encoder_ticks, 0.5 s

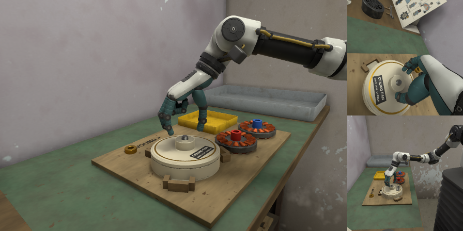R joints 0 45 111 59 -70 -20, 430 -348 113, 0 0 -100, 83 56 0, 57, tips 15 11 124, 24 83 126, 6 83 126, -10 40 66, -21 39 59. Torso joints 455. Base. Camera 231 122 295, 42 -86 -29, -90 -43 -3
2049,2561,3313,2720,1252,1825,57,15,11,124,24,83,126,6,83,126,-10,40,66,-21,39,59,455,0,0,2048

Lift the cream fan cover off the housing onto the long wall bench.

2046,2513,3268,2692,1266,1774,57,15,11,124,24,83,126,6,83,126,-10,41,66,-21,39,59,455,0,0,2048
